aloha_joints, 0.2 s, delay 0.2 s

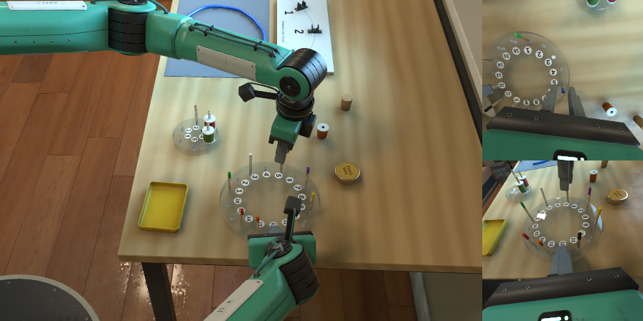R joints 75 27 -93 73 -51 45 -68, 690 -3 35, 2 79 -61, 100 -2 0, 0. L joints 75 20 -70 61 72 -101 13, 726 165 72, -10 5 -99, 43 90 0, 22. Torso joints 547. Camera 575 -606 918, 6 67 -74, 100 -9 0
[1.305, 0.346, -1.224, 1.071, 1.252, -1.770, 0.222, 0.20, 1.313, 0.476, -1.623, 1.265, -0.887, 0.779, -1.193, 0.00, 0.547]

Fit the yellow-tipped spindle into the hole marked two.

[1.349, 0.284, -1.217, 1.019, 1.252, -1.782, 0.225, 0.20, 1.310, 0.470, -1.630, 1.257, -0.893, 0.778, -1.192, 0.00, 0.547]
